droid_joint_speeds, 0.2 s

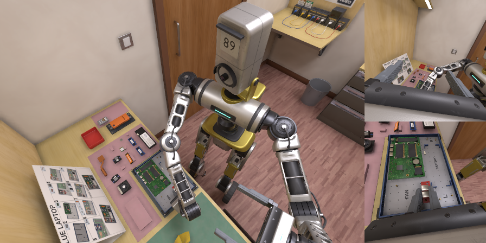R joints 73 -15 -116 44 90 -107 -22, 400 -39 40, -27 -63 -73, -96 17 21, 18. L joints 62 40 -8 85 -54 89 -38, 453 205 530, 5 -100 -7, -100 -4 -3, 110. Torso joints 458. Base. Camera 596 182 1020, -46 -38 -80, -61 79 -3

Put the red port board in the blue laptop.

[-0.02, -0.02, 0.00, -0.07, 0.01, -0.02, -0.08, 0.89, 0.00, 0.00, 0.00, 0.00, 0.00, 0.00, 0.00, 0.00, 0.000, 0.000, 0.000, 0.00]
